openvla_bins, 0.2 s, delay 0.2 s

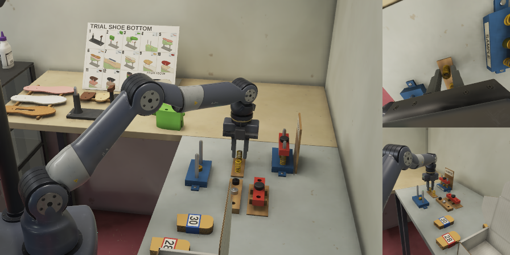R 158 87 1544, 0 88 47, 99 8 -14, 25. Base. Camera 821, 0 -89 -46

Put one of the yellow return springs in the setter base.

128 128 128 128 128 128 1 128 128 128
